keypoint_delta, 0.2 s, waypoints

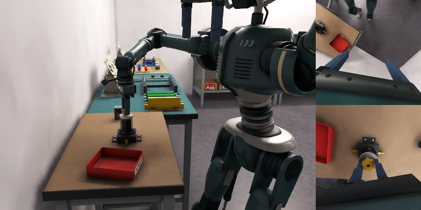R -140 389 1112, -1 100 0, -37 0 93, 34. L 99 39 655, 0 100 0, 42 0 -91, 110. Base. Camera 527, 0 31 95, 100 0 0

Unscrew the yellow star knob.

R500500498495500540504500464 L500501499 B500500500
